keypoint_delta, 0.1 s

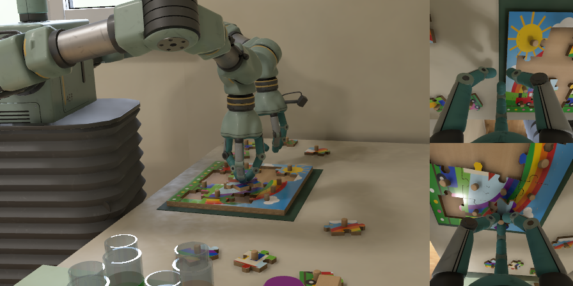R 45 376 1194, 0 100 0, 74 0 -67, 7, tips 0 -11 146, 9 5 146, -11 6 147. L 136 379 1452, 8 100 -3, 19 -4 -98, 22, tips 0 19 147, 16 -9 146, -17 -10 146. Base. Camera 439, -1 24 97, 100 5 0

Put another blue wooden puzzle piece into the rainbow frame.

R516501549503501490499500510t500508496i489494493m512494493 L562501561502500506504499498t500500500i500500500m500500500 B500500500
